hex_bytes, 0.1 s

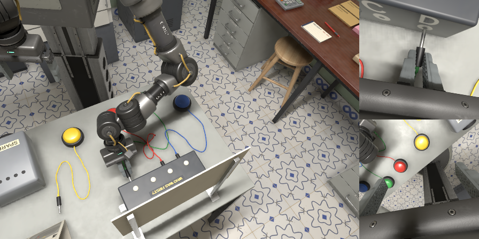R -336 552 444, 0 100 0, -100 0 -1, 110. L -117 915 318, 23 89 -40, -87 0 -49, 12. Camera 965, 7 86 51, 100 -8 0

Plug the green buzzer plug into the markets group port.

80080080080080080000084E7FF829800800800FFE
